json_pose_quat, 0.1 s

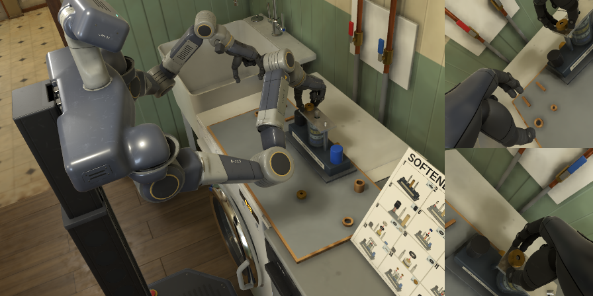R 614 54 1025, 0 0 -100, 98 20 0, 35, tips 14 22 124, 23 71 125, 6 72 125, -10 41 61, -22 40 55. L 505 253 1065, 0 0 -100, -97 26 0, 60, tips 15 -9 124, 24 -84 125, 7 -85 126, -10 -40 66, -21 -40 59. Base. Camera 44 -940 1839, 20 74 -64, 92 -37 -15
{"right": {"position": [0.614, 0.054, 1.025], "rotation": [0.001, 0.631, 0.776, 0.001], "gripper": 0.035, "thumb": [0.014, 0.022, 0.124], "index": [0.023, 0.071, 0.125], "middle": [0.006, 0.072, 0.125], "ring": [-0.010, 0.041, 0.061], "little": [-0.022, 0.040, 0.055]}, "left": {"position": [0.505, 0.253, 1.065], "rotation": [0.001, -0.609, 0.793, -0.001], "gripper": 0.060, "thumb": [0.015, -0.009, 0.124], "index": [0.024, -0.084, 0.125], "middle": [0.007, -0.085, 0.126], "ring": [-0.010, -0.040, 0.066], "little": [-0.021, -0.040, 0.059]}, "base": [0.000, 0.000, 0.000]}

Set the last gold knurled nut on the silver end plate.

{"right": {"position": [0.614, 0.055, 1.025], "thumb": [0.014, 0.021, 0.124], "ring": [-0.010, 0.041, 0.065], "little": [-0.022, 0.040, 0.058]}, "left": {"middle": [0.007, -0.084, 0.126], "ring": [-0.010, -0.041, 0.065], "little": [-0.022, -0.040, 0.059]}}
